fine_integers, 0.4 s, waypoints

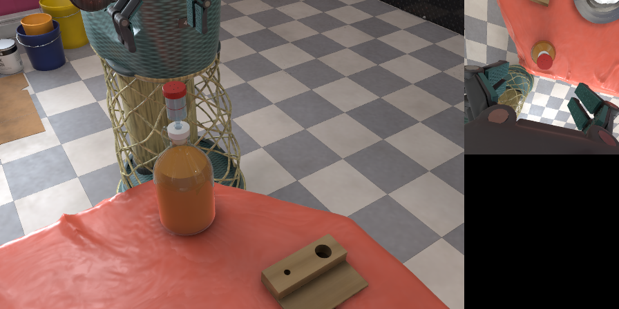R 621 -234 419, -1 0 -100, 3 -100 0, 112. Base. Camera 1236 -464 723, -65 38 -65, 50 86 0
62129,-23435,41907,31404,433,-143,11200,0,0,0

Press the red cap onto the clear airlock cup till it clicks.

done
